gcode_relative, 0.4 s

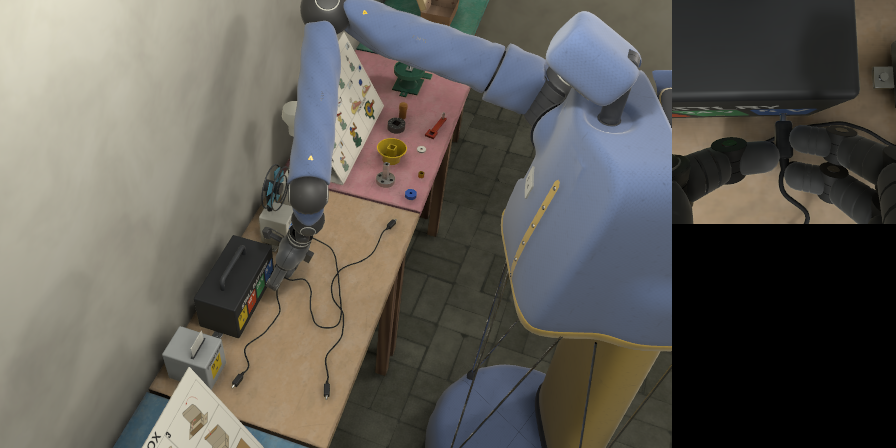R 716 -85 43, 30 -13 -94, -40 -92 0, 5, tips 0 -15 159, 15 13 161, -15 12 159. Base. Camera 555 1101 1501, 1 -69 -73, -100 -2 0

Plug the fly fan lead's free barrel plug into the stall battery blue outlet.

G91 G1 X7.6 Y-1.8 Z0.4 A0.1 B0.1 C0.1 S0.0
